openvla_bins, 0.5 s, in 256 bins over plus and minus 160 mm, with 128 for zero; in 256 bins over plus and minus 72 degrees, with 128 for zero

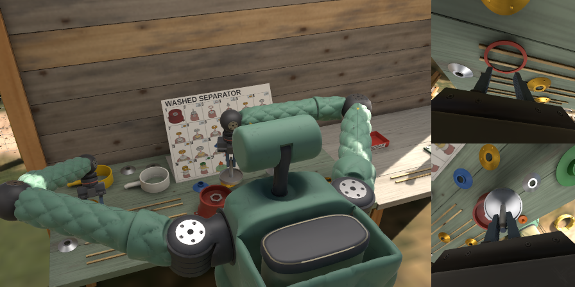R 65 85 1688, 2 84 54, 100 2 -7, 16. L -503 291 1691, 15 98 14, 95 -19 26, 46. Base. Camera 1199, -2 -84 -54

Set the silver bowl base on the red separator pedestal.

81 166 112 128 128 128 0 128 128 128 128 128 128 106 128 128 128
